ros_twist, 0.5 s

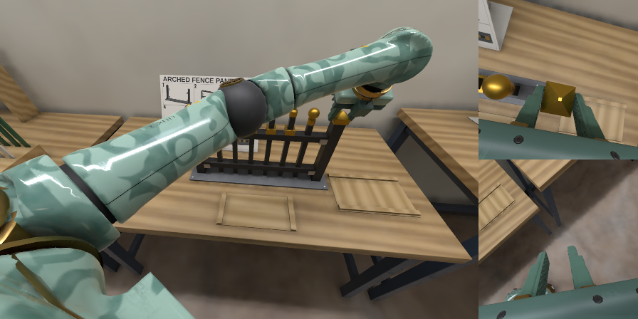R 409 -463 394, 50 0 -86, 0 -100 0, 28. L 722 83 273, 44 24 -87, 50 -87 1, 41. Base. Head 35 44. Camera 181 47 550, 59 42 -69, 58 -82 0

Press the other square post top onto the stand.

right_twist: {linear: {x: 0.000, y: 0.000, z: 0.000}, angular: {x: 0.00, y: 0.00, z: 0.00}}
right_gripper: {position: 0.028}
left_twist: {linear: {x: 0.000, y: 0.000, z: 0.000}, angular: {x: 0.00, y: 0.00, z: 0.00}}
left_gripper: {position: 0.056}
cmd_vel: {linear: {x: 0.000, y: 0.000}, angular: {z: 0.000}}
head: {pan: 0.00, tilt: 0.00}
